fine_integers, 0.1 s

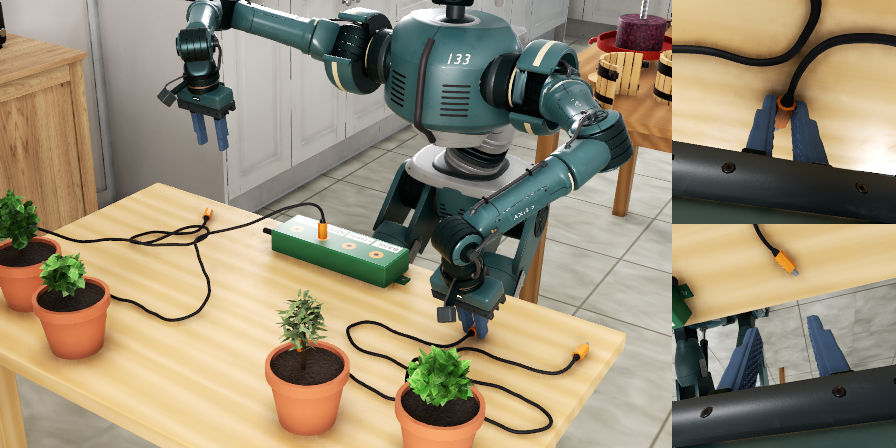R 386 -341 932, -18 -1 -98, 0 -100 1, 44. L 477 304 778, -38 4 -92, -9 -100 -1, 16. Base. Camera 1691 837 1613, -74 -50 -44, -56 83 1
38587,-34104,93157,31218,40,-2757,4406,47685,30354,77770,-30545,1368,6048,1607,0,0,0

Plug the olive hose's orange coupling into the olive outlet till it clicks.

38570,-34068,93213,31219,38,-2745,4406,47578,30355,80508,-30772,1493,4600,0,1,-9,0
